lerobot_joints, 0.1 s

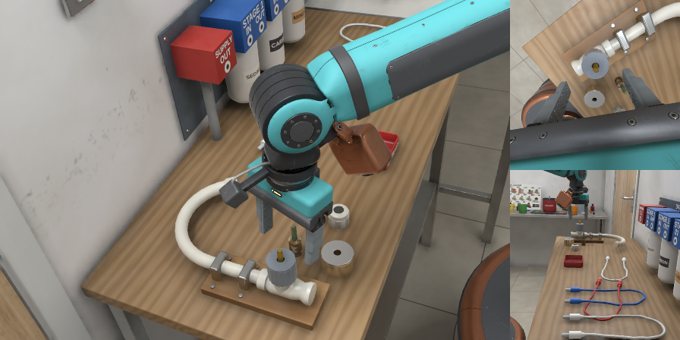R joints -51 -1 104 0 72 148, 445 467 132, 6 7 -100, 99 -13 5, 76. Camera 104 885 755, 50 -55 -67, -80 -59 -11
{"j1.pos": -50.5, "j2.pos": -0.8, "j3.pos": 103.7, "j4.pos": 0.0, "j5.pos": 71.8, "j6.pos": 147.8, "grip.pos": 69}

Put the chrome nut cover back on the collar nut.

{"j1.pos": -50.0, "j2.pos": -6.0, "j3.pos": 110.0, "j4.pos": -0.1, "j5.pos": 62.4, "j6.pos": 117.9, "grip.pos": 69}
